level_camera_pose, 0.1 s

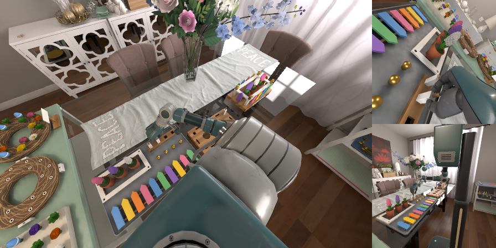R -173 679 288, -9 99 11, -78 0 -63, 4, tips 15 33 124, 16 61 125, 6 44 72, -10 40 64, -21 39 57. Base. Head -46 60. Camera 756, 0 87 49, 100 0 0
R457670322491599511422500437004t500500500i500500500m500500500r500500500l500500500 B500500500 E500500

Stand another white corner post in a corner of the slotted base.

R457666322491599511422500437000t501511496i502489496m500500497r500500497l501501497
